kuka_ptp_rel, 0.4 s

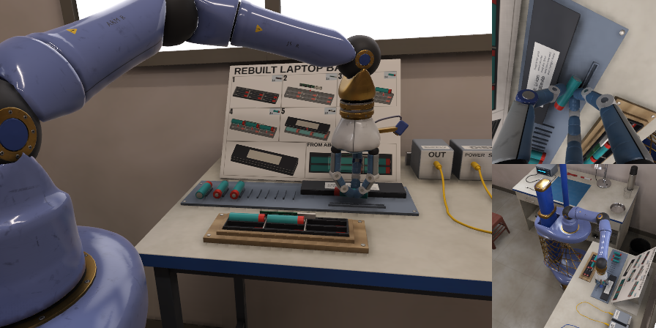R joints 4 67 -64 78 65 70 112, 515 -346 29, 6 -1 -100, -99 10 -6, 8, tips 0 -22 147, 5 4 147, -6 4 146. Torso joints 476. Base. Camera -195 -334 315, 91 27 -31, 26 -96 -5

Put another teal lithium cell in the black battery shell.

PTP_REL {A1 -0.14, A2 -3.52, A3 -0.05, A4 0.19, A5 -4.73, A6 2.47, A7 -20.33}
GRIP(0.0)
SET_torso({t1 1.2})
